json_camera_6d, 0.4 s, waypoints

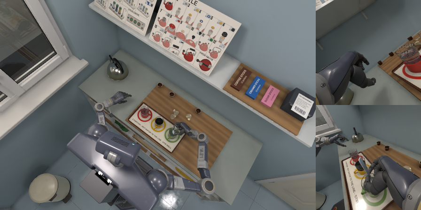R 118 184 1447, -78 32 53, -10 -91 39, 0, tips 18 35 106, 19 57 108, 6 45 63, -10 43 56, -22 42 51. L -237 -51 1551, 55 -4 83, -63 63 45, 32, tips 15 -14 125, 15 -79 126, 6 -44 74, -10 -40 66, -22 -39 60. Base. Camera 2347, 5 -42 -91
{"right": {"position": [0.118, 0.184, 1.447], "rotation": [-0.613, -0.252, -0.748, -0.105, -0.913, 0.394], "gripper": 0.000, "thumb": [0.018, 0.035, 0.106], "index": [0.019, 0.057, 0.108], "middle": [0.006, 0.045, 0.063], "ring": [-0.010, 0.043, 0.056], "little": [-0.022, 0.042, 0.051]}, "left": {"position": [-0.237, -0.051, 1.551], "rotation": [0.541, 0.775, -0.326, -0.634, 0.631, 0.448], "gripper": 0.032, "thumb": [0.015, -0.014, 0.125], "index": [0.015, -0.079, 0.126], "middle": [0.006, -0.044, 0.074], "ring": [-0.010, -0.040, 0.066], "little": [-0.022, -0.039, 0.060]}, "base": [0.000, 0.000, 0.000]}

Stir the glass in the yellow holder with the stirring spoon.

{"right": {"position": [0.110, 0.193, 1.443], "rotation": [-0.614, -0.253, -0.748, -0.103, -0.914, 0.393], "gripper": 0.001, "thumb": [0.018, 0.040, 0.104], "index": [0.020, 0.051, 0.105], "middle": [0.006, 0.044, 0.064], "ring": [-0.010, 0.042, 0.056], "little": [-0.021, 0.041, 0.051]}, "left": {"position": [-0.237, -0.051, 1.550], "rotation": [0.541, 0.774, -0.328, -0.633, 0.632, 0.447], "gripper": 0.033, "thumb": [0.015, -0.014, 0.125], "index": [0.015, -0.080, 0.126], "middle": [0.006, -0.044, 0.073], "ring": [-0.010, -0.041, 0.065], "little": [-0.021, -0.039, 0.059]}, "base": [0.000, 0.000, 0.000]}
